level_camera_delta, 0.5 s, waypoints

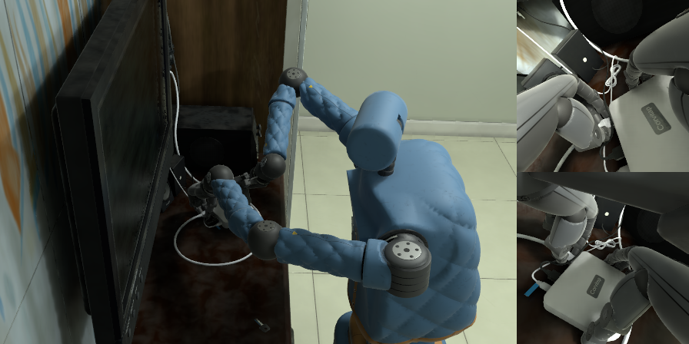R -31 1186 1533, -15 98 -14, -63 2 78, 96, tips 13 -12 121, 30 113 119, 6 112 123, -18 108 121. L -119 1183 1511, 3 100 4, 64 1 -76, 10, tips 12 -33 122, 25 -60 125, 6 -59 125, -14 -43 56. Camera 1988, 2 57 82, 100 -3 0

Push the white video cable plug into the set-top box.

R492500497501497503497t505545501i499476506m500483502r500492502 L513500506502499498490t508474489i499515494m500516492r500500500
